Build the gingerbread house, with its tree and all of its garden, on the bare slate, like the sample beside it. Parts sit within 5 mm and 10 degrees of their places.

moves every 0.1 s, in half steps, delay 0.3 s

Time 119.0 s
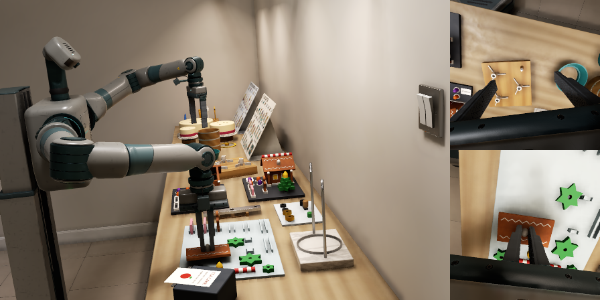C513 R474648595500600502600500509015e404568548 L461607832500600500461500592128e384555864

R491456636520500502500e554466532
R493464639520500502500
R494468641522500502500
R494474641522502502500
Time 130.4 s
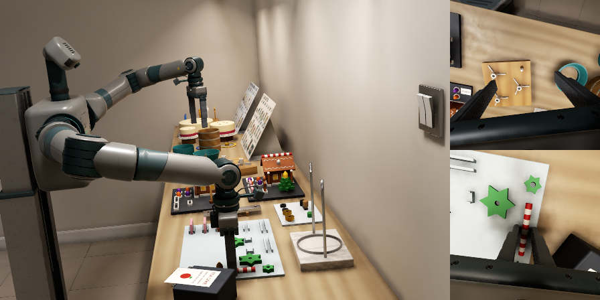C513 R490658568500600500503500400024e410568550 L461607832500600500461500592128e384555865

hold
R498498501500500500497
hold
R498498501500500500497
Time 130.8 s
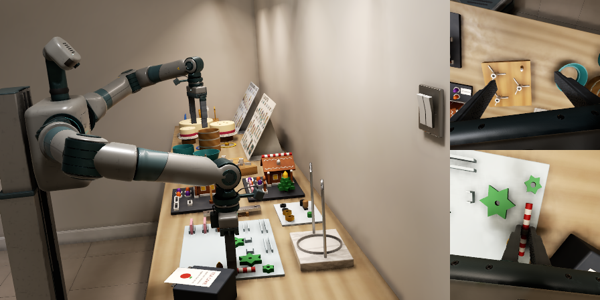C513 R490658568500600500503500400017e410568550 L461607832500600500461500592128e384555865

hold
R498494501
R497482503
R498464510
R494446533
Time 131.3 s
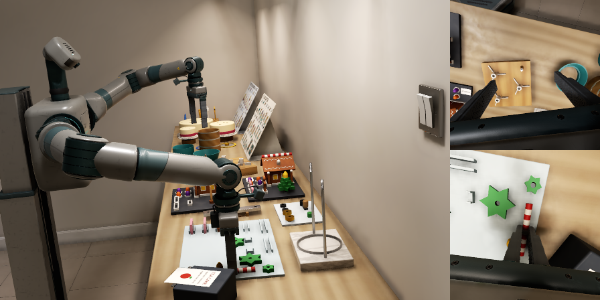C513 R490658568499600500503500400013e410568550 L461607832500600500461500592128e384555865

R490434558
R487434588
R484440608
R483448620e529470518
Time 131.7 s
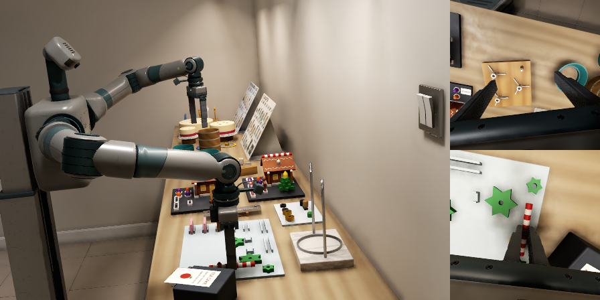C513 R490652571500600500503500400013e409566550 L461607832500600500461500592128e384555865

R482456624500498500500e535468522
R481462627e545468529
R482466629e549466534
R482470629e555468540
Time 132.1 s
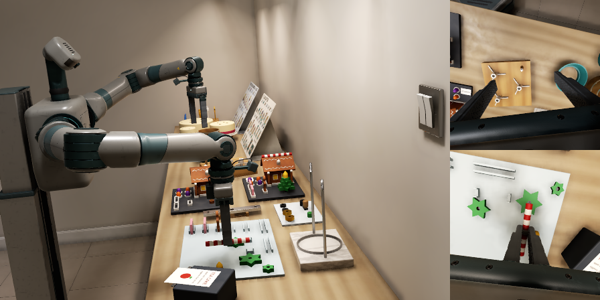C513 R488642589500600499503499400013e413562552 L461607832500600500461500592128e384554865

R482472629e560466546
R481474631e562466550
R481476631e565464557
R483476631503498501500e568466565
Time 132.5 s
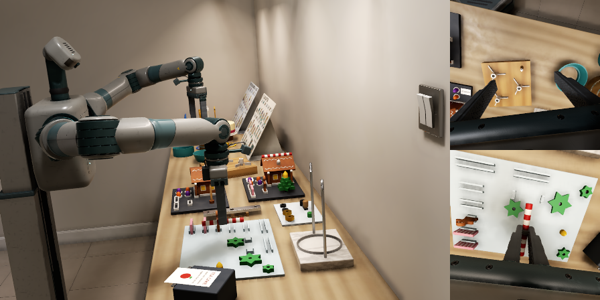C513 R485636611500600499504499400013e422556559 L461607832500600500461500592128e384554865

R482478629e569464571
R481480631
R481482631
R481484631
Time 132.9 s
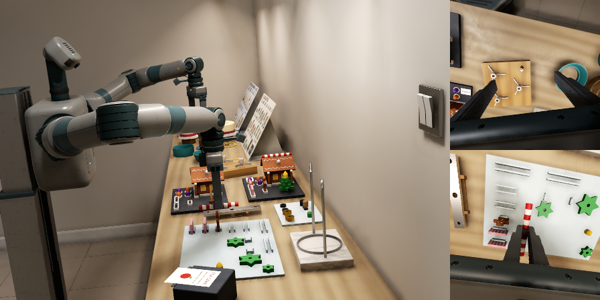C513 R482633634500600499505499400013e433549569 L461607832500600500461500592128e384555865

R480486630
R480486630502498499500e562470602
R480486630
R483486631
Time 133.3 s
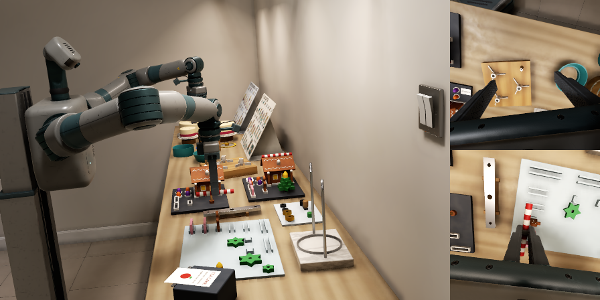C513 R479630657500600500505500400013e445544584 L461607832500600500461500592128e384555865

R483488631
R482490629
R482490629500498500500e541484624
R480490630e535486626
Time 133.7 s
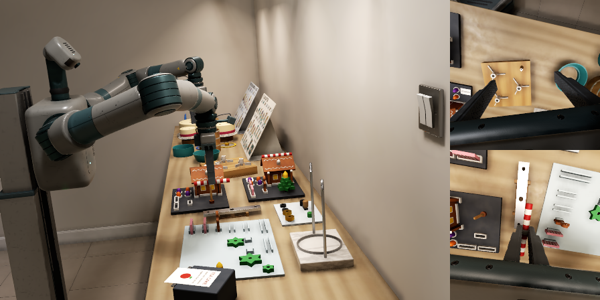C513 R476627683500600500506500400013e455539603 L461607833500600500461500592128e384555865

R481490631e529490627
R481492631e524498624
R482496629e517500625
R482496629
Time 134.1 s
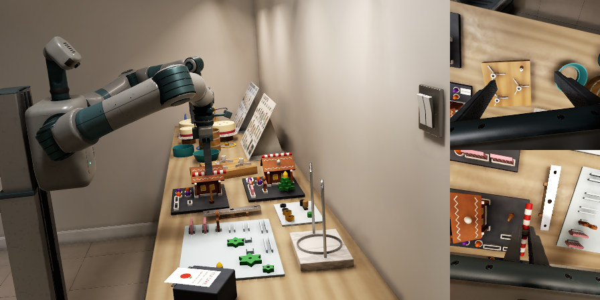C513 R474626703500600499506499400013e461537625 L461607833500600500461500592128e384554865

R482498624
R484500608502498499500
R487502588
R490504560
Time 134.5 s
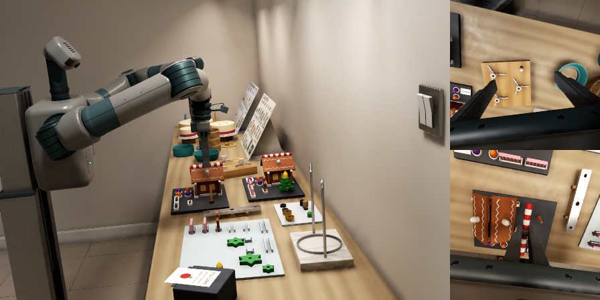C513 R471625726500600499507499400013e463536647 L461607833500600500461500592128e384554865

R494506537
R496504517
hold
hold
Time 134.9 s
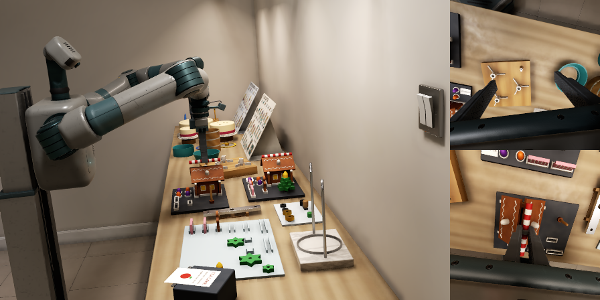C513 R469626741499600499507499400013e463538659 L461607833500600500461500592128e384554865

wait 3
R498498496
R498498494
hold
hold
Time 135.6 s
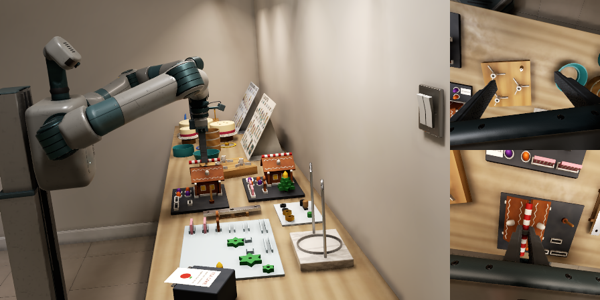C513 R469627742500600500507500400013e463539660 L461607833500600500461500592128e384554865

hold
R499508498
R501520497
R501526497
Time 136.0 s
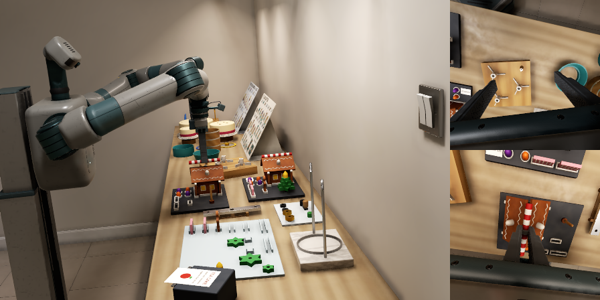C513 R469627742500600500507500400013e463538660 L461607833500600500461500592128e384554865

R499522498
R499512498
hold
hold
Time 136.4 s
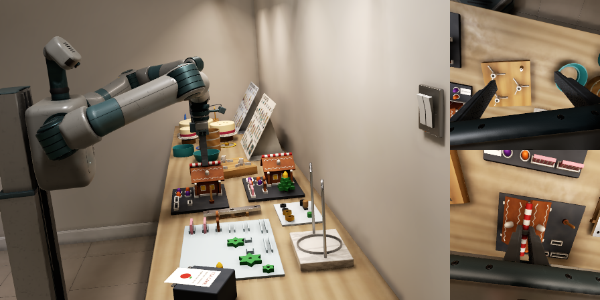C513 R469631742500600500507500400013e464541660 L461607833500600500461500592128e384554865

R498500496500500500540
R499500498500500500540
R497500499500500500540
R497498499502500499519
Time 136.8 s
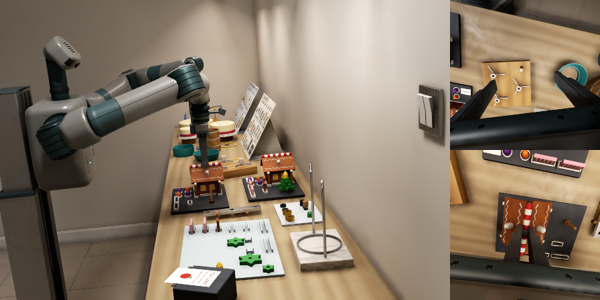C513 R469631742500600500507500400017e464541660 L461607833500600500461500592128e384554865

hold
hold
R499490498
R499474498
